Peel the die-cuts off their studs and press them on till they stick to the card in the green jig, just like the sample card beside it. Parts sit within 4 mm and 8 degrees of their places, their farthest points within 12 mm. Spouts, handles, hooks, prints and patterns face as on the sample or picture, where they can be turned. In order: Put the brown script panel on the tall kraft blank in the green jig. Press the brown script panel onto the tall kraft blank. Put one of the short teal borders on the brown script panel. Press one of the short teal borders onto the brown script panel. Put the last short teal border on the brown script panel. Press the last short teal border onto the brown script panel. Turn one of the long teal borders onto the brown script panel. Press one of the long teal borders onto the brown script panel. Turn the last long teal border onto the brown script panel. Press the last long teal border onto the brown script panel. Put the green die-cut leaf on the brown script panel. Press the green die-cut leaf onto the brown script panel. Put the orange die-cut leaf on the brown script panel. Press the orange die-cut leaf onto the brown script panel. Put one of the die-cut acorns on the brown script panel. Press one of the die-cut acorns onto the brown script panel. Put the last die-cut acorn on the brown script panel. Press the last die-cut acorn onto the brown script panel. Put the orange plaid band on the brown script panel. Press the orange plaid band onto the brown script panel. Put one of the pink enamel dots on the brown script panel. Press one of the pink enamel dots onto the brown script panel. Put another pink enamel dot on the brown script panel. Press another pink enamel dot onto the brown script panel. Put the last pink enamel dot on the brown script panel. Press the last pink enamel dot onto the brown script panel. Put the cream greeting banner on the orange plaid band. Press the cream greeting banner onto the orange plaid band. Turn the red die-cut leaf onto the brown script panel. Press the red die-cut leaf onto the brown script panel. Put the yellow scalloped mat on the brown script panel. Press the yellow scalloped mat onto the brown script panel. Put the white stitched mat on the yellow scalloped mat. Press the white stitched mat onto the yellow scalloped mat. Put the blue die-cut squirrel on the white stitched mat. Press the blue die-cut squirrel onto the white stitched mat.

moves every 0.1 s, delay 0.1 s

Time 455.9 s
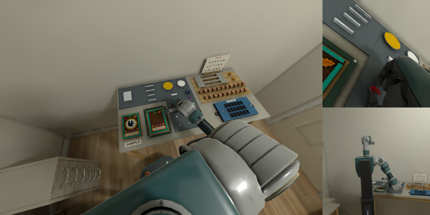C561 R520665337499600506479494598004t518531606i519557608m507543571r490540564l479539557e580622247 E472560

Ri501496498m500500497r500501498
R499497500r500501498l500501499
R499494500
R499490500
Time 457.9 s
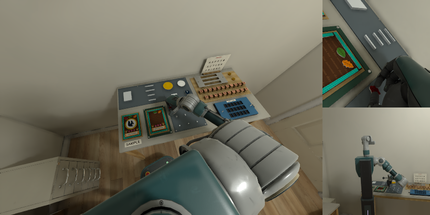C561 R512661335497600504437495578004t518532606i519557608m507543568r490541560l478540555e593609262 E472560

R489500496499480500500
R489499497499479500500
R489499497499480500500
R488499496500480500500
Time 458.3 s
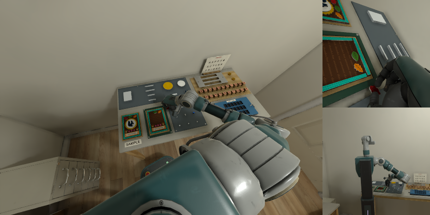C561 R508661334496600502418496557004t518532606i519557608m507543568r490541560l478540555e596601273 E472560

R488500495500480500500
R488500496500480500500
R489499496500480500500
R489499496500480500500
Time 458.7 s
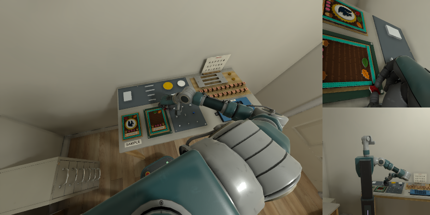C561 R504661333496600501405496532004t518532606i519557608m507543568r490541560l478540555e595597282 E472560

R489499495500479499500
R488500496499479499500
R488499496500480499500
R488499496500480500500
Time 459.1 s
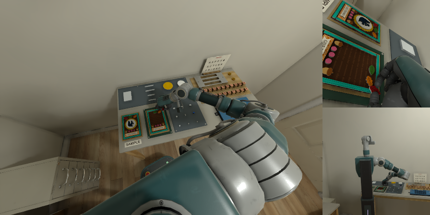C561 R499661332497600500400497504004t518532606i519557608m507543568r490541560l478540555e591598288 E472560

R489499495500480500500
R489500496500480500500
R489500496500480499500
R489500495500480499500
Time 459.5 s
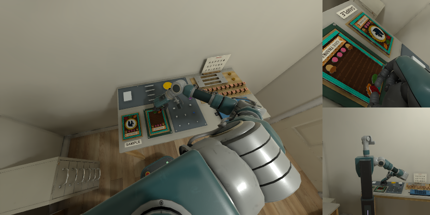C561 R495661330497600499403497477004t518532606i519557608m507543568r490541560l478540555e584601293 E472560

R489499496500480499500
R488499495500480500500
R489499496501480500500
R489500495501480499500
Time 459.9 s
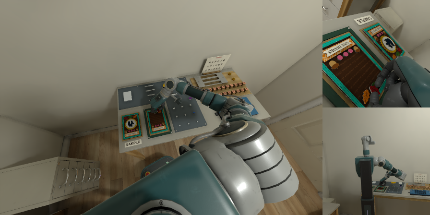C561 R491661329498600499413498451004t518532606i519557608m507543568r490541560l478540555e576604298 E472560

R489500495500480499500
R489499496500480499500
R489499496500480499500
R489499495501480499500
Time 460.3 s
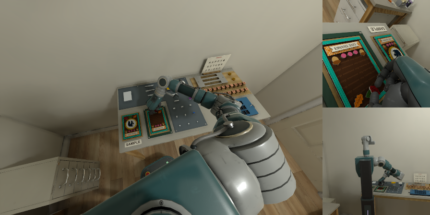C561 R487661328499600499430499429004t518532606i519557608m507543568r490541560l478540555e568606303 E472560

R489499495501480500500
R490500496501480500500
R490501496500481500500
R490503496500483500500
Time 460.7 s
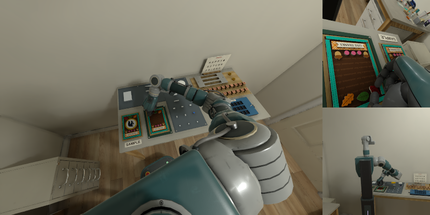C561 R483661327500600500453500412004t518532606i519557608m507543568r490541560l478540555e559607308 E472560

R492506497500486499500
R495510497501490499500
R497511497501495500500
R500509498
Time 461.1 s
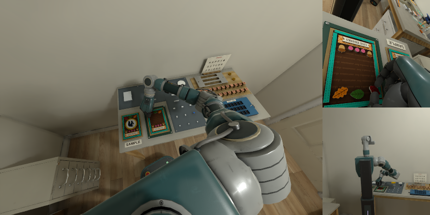C561 R480663326500600500471500404004t518532606i519557608m507543568r490541560l478540555e552607310 E472560

R500505499500500500500
hold
hold
hold
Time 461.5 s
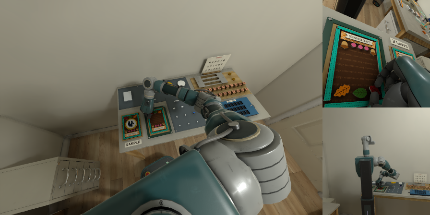C561 R480666326500600500473500404004t518532606i519557608m507543568r490541560l478540555e551608310 E472560

hold
hold
R500499498
hold
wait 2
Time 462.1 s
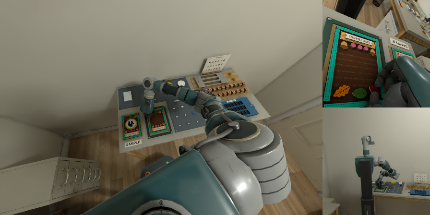C561 R480666325500600500472500404004t518532606i519557608m507543568r490541560l478540555e551608310 E472560

Rt499501499i500498499
R500499499t501500500i500499500
Rt500499500i500501500
R500498499t500498500i500502500
R499497499t500497500i500503500
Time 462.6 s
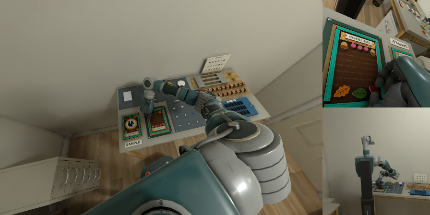C561 R480666325500600500472500404004t518531606i519557608m507543568r490541560l478540555e551608310 E472560

R500497500t499494501i499508500m500500503r500500502l500500502
R501497505503500500500t500497500m500500505r500500503
R502498511505500499500t500499500r500500503
R502499512505500499500m500500503l500500502
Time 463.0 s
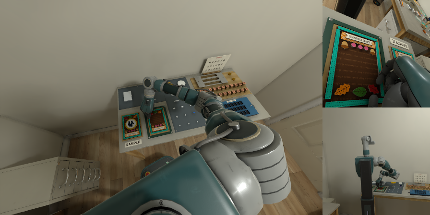C561 R480665327500600503472503404013t517526607i518565608m507543571r490541562l478540556e551607310 E472560

R501501509504500499500t500501500r500500502
R501505504m500500501
R500508501r500500502l500500501
R500507498r500499502l501499502
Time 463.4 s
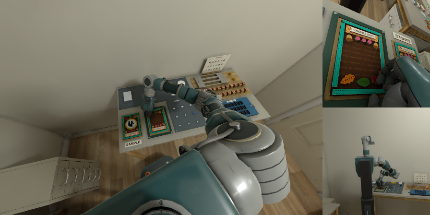C561 R481666331501600507472507404012t518527607i518565608m507543573r490541564l478540558e551606311 E472560

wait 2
Ri499502502
hold
R501500499i499503503
R501491500i499503503
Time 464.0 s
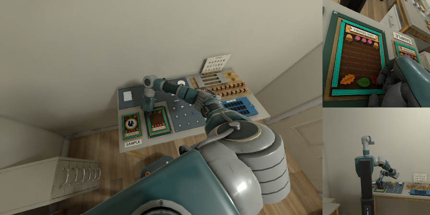C561 R480666331501600506472507404012t518528607i518565606m507543574r490540566l479539560e550607311 E472560

R502482502499500500500
R504475507497500500500
R507478512496500501500i500499499
R509488516495500501500
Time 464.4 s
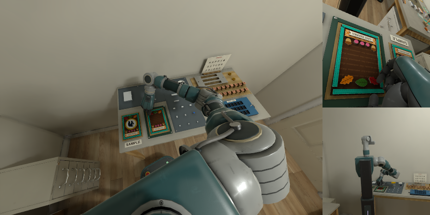C561 R482661332501600505473505404013t518528607i517568609m507543574r490540566l479539560e551605312 E472560

R508497513495500501500
R504499507497500501500
hold
hold
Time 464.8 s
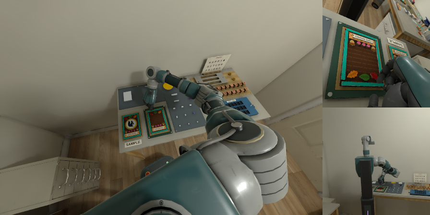C561 R484658337499600499472498404013t518527607i517567608m507543574r490540566l479539560e551603314 E472560

hold
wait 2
R500501499
hold
hold
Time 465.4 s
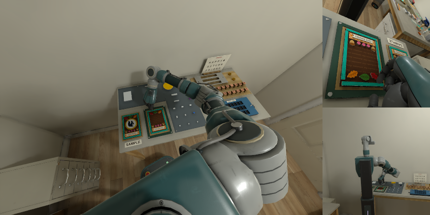C561 R485658337499600499472499404013t518528607i517567608m507543574r490540566l479539560e551603314 E472560

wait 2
Rt500498504i499503506
Rt500488513i497515514
Rt499473517i498530516
Rt498466512i499533509
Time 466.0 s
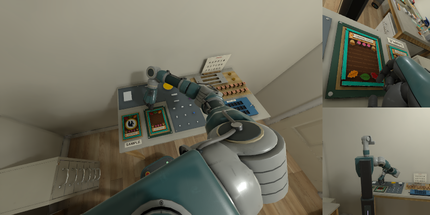C561 R485658337499600499472499404015t518526609i516569612m507543574r490540566l479539560e551603314 E472560

Rt499473503i501522501
Rt499486499
Rt499494498
Ri500501500
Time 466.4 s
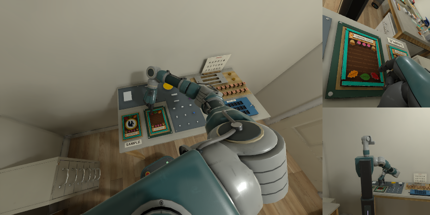C561 R485658337499600499472499404069t516490623i515604624m507543574r490540566l479539560e551603314 E472560

Rt499499500
hold
Rt500508502i500498501
R502499503500504500500t500514502i500493502
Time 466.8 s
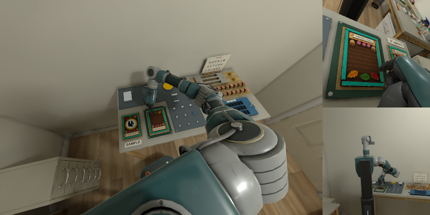C561 R485658337499600499472499404072t515487623i515606624m507543574r490540566l479539560e551603314 E472560

R505498508500509500500t500516501i500489501
R508498514500514500500t500511500i500488501
R510498518500518500500t500503500i500489500
R511499520500520500500t500502500i500495500
